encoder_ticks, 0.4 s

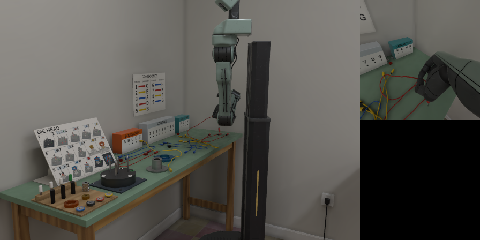R joints 104 9 106 35 -84 -1, 120 -527 162, 51 4 -86, 8 -100 0, 0, tips 23 48 128, 26 62 131, 8 54 75, -13 51 67. Torso joints 778. Base. Camera 193 1939 586, 7 -98 -18, -100 -7 0
3230,2154,3256,2450,1091,2032,0,23,48,128,26,62,131,8,54,75,-13,51,67,778,0,0,2048

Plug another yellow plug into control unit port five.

3240,2151,3263,2448,1083,2025,0,23,51,127,26,59,129,8,54,77,-13,51,67,778,0,0,2048
